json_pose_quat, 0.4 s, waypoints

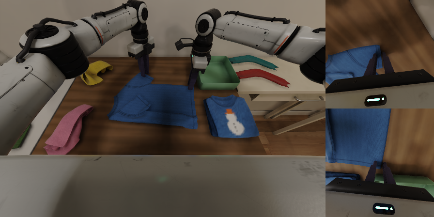R 530 -140 17, -5 0 -100, 99 -9 -5, 22. L 620 98 17, -4 3 -100, 82 -56 -5, 22. Base. Head 0 58. Camera 138 0 423, 53 0 -85, 0 -100 0
{"right": {"position": [0.530, -0.140, 0.017], "rotation": [0.020, -0.739, -0.673, 0.019], "gripper": 0.022}, "left": {"position": [0.620, 0.098, 0.017], "rotation": [0.022, -0.884, -0.466, 0.014], "gripper": 0.022}, "base": [0.000, 0.000, 0.000], "head": [0.002, 1.018]}

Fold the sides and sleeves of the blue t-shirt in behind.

{"right": {"position": [0.529, -0.140, 0.009]}, "left": {"position": [0.619, 0.098, 0.011]}}
